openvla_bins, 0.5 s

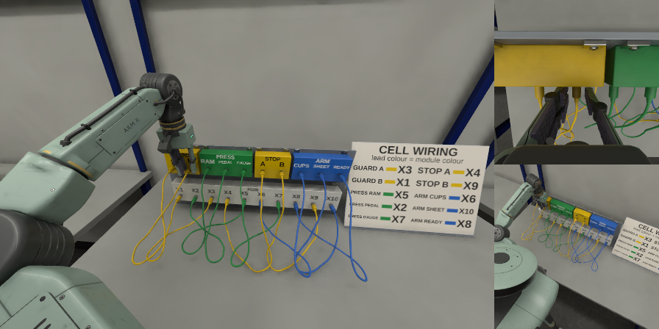R -197 11 547, 2 78 63, 100 4 -9, 28. Base. Camera 481, 0 -89 -46

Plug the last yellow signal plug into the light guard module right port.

127 123 120 128 128 128 64 128 128 128
